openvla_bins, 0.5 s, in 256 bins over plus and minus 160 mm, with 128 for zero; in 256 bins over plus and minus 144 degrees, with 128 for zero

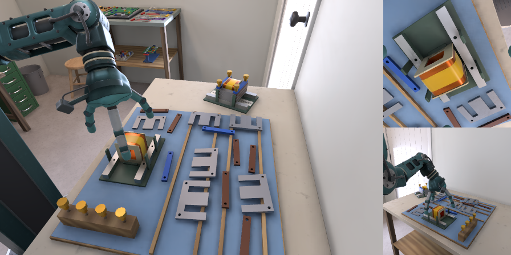R -166 8 537, 8 77 63, -32 -58 75, 148, tips 0 -84 153, 73 42 152, -73 42 152. Base. Camera 455, -3 -77 -64

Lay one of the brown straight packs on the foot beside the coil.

207 135 81 128 125 128 196 128 139 128 114 120 128 143 119 128 128 128 128
